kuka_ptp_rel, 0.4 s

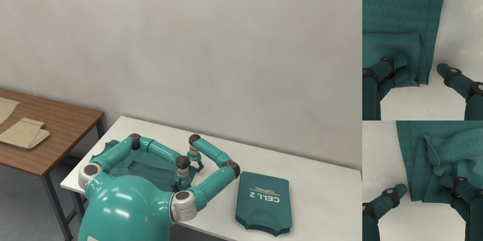R joints 102 55 -72 91 88 -87 -25, 552 -142 20, 0 0 -100, 10 100 0, 45, tips 0 -32 146, 12 31 147, -12 30 147. L joints 115 16 -78 95 -93 87 10, 360 -134 20, 0 0 -100, -5 -100 0, 40, tips 0 29 146, 12 -28 147, -12 -28 146. Torso joints 388. Base. Camera -655 -458 1319, 76 25 -60, 33 -94 2

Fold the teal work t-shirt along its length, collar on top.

R: PTP_REL {A1 -0.01, A2 -0.07, A3 -0.02, A4 -0.11, A5 -0.03, A6 0.03, A7 -0.04}
R: GRIP(36.7)
R: SET_thumb({thumb_x 0.0, thumb_y 4.7, thumb_z 0.1})
R: SET_index({index_x 0.0, index_y -5.1, index_z -0.3})
R: SET_middle({middle_x 0.0, middle_y -5.0, middle_z -0.3})
L: PTP_REL {A1 -0.04, A2 -0.06, A3 -0.05, A4 -0.05, A5 -0.06, A6 -0.04, A7 0.00}
L: GRIP(32.5)
L: SET_thumb({thumb_x 0.0, thumb_y -4.1, thumb_z 0.1})
L: SET_index({index_x 0.0, index_y 4.3, index_z -0.4})
L: SET_middle({middle_x 0.0, middle_y 3.3, middle_z 0.1})
